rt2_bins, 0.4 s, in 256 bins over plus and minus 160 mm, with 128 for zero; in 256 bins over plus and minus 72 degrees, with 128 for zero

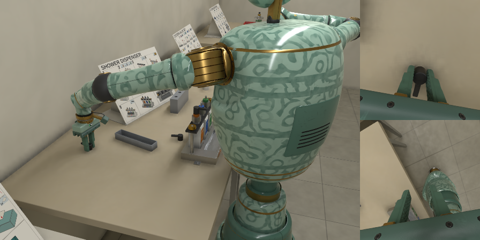R 355 -335 270, 1 0 -100, -86 -51 -1, 37. L 514 483 14, 0 0 -100, -55 83 0, 23. Base. Camera -695 759 730, 77 -45 -45, -50 -86 0

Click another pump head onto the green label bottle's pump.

0 128 128 128 128 128 128 169 127 77 163 128 128 96 255 128 128 128
